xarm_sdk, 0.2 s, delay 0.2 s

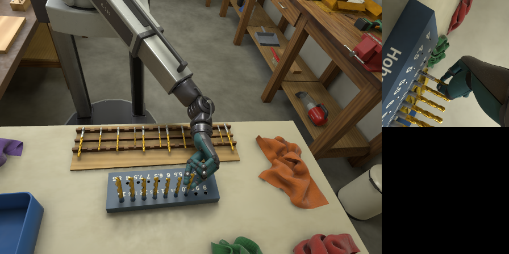R 722 280 903, 66 -72 -23, 74 68 1, 0, tips 21 37 122, 21 57 122, 6 29 74, -9 26 81, -17 28 71. Base. Camera 988 141 1468, -61 24 -75, 19 97 15
arm.set_servo_cartesian([722.4, 280.2, 902.8, 177.5, 76.6, 130.0])
arm.set_gripper_position(0)
arm.move_thumb(21.1, 36.8, 122.2)
arm.move_index(21.3, 57.0, 121.6)
arm.move_middle(5.6, 28.6, 74.4)
arm.move_ring(-8.5, 26.2, 80.7)
arm.move_little(-16.8, 28.2, 71.0)
base.move(0.0, 0.0, 0.0)

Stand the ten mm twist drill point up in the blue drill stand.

arm.set_servo_cartesian([722.6, 280.2, 899.1, 177.7, 76.5, 130.2])
arm.move_thumb(21.5, 46.5, 118.5)
arm.move_index(20.7, 49.3, 118.7)
arm.move_middle(5.6, 28.6, 74.2)
arm.move_ring(-8.6, 25.9, 80.5)
arm.move_little(-16.5, 28.3, 71.5)
base.move(-0.1, 0.1, 0.0)
